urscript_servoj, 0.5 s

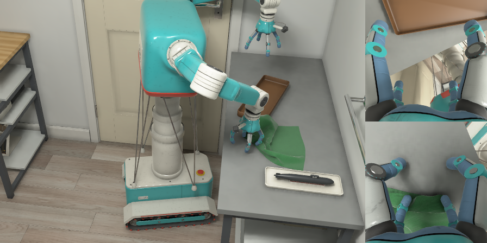R joints 38 111 -61 133 -88 60 134, 262 -452 20, -8 1 -100, 14 99 0, 80, tips 0 -46 123, 47 0 123, 0 47 123, -46 0 123. L joints 112 17 -69 75 -74 97 -7, 413 -69 235, 0 0 -100, 0 -100 0, 126, tips 0 73 123, 73 0 123, 0 -73 123, -73 0 123. Torso joints 333. Base. Camera -180 -1727 1114, 12 79 -60, 99 -13 2
servoj([0.6639, 1.9422, -1.0587, 2.3215, -1.5402, 1.0527, 2.3346]) # right
rq_move(93) # right
set_thumb([0.000, -0.046, 0.123]) # right
set_index([0.047, 0.000, 0.123]) # right
set_middle([0.000, 0.047, 0.123]) # right
set_ring([-0.046, 0.000, 0.123]) # right
servoj([1.9603, 0.2985, -1.2124, 1.3034, -1.2950, 1.6895, -0.1248]) # left
rq_move(0) # left
set_thumb([0.000, 0.073, 0.123]) # left
set_index([0.073, 0.000, 0.123]) # left
set_middle([0.000, -0.073, 0.123]) # left
set_ring([-0.073, 0.000, 0.123]) # left
set_torso([0.333])
set_base([0.000, 0.000, 0.0000])

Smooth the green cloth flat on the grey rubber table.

servoj([0.6511, 1.9477, -1.0686, 2.3174, -1.5478, 1.0342, 2.3157]) # right
rq_move(92) # right
set_index([0.047, 0.000, 0.124]) # right
set_middle([0.000, 0.046, 0.123]) # right
set_ring([-0.047, 0.000, 0.124]) # right
